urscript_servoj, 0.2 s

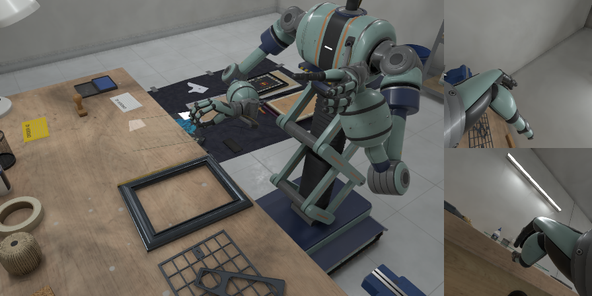R joints 31 34 -65 119 -57 -76 83, 569 -125 6, 89 -13 -44, 43 -6 90, 13, tips 16 37 121, 21 61 123, 4 69 124, -13 71 122. L joints 40 32 -10 141 -15 -88 120, 533 311 337, 97 -22 13, -21 -97 -12, 96, tips 15 12 123, 21 -106 124, 4 -106 125, -13 -107 122. Torso joints 315. Camera 1044 738 682, -43 -65 -62, -83 55 0
servoj([0.5437, 0.5889, -1.1267, 2.0731, -0.9979, -1.3288, 1.4492]) # right
rq_move(220) # right
set_thumb([0.016, 0.037, 0.121]) # right
set_index([0.021, 0.061, 0.123]) # right
set_middle([0.004, 0.069, 0.124]) # right
set_ring([-0.013, 0.071, 0.122]) # right
servoj([0.6944, 0.5611, -0.1764, 2.4611, -0.2602, -1.5299, 2.0860]) # left
rq_move(0) # left
set_thumb([0.015, 0.012, 0.123]) # left
set_index([0.021, -0.106, 0.124]) # left
set_middle([0.004, -0.106, 0.125]) # left
set_ring([-0.013, -0.107, 0.122]) # left
set_torso([0.315])

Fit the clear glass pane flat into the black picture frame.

servoj([0.5438, 0.5886, -1.1262, 2.0733, -0.9976, -1.3289, 1.4483]) # right
rq_move(171) # right
set_thumb([0.015, 0.022, 0.124]) # right
set_index([0.021, 0.070, 0.125]) # right
set_middle([0.004, 0.070, 0.125]) # right
